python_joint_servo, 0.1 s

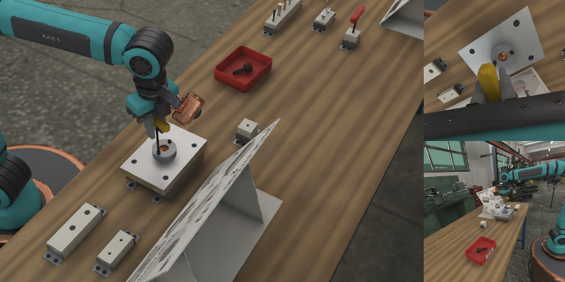R joints -38 -8 103 0 85 33, 468 321 159, 0 0 -100, -9 100 0, 17. Camera 1228 -81 1041, -55 41 -73, 58 82 2
arm.servo_j([-0.667, -0.135, 1.789, 0.001, 1.481, 0.576])
arm.gripper.move(0.017)

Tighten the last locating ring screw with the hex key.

arm.servo_j([-0.664, -0.136, 1.791, 0.003, 1.483, -0.021])
arm.gripper.move(0.001)
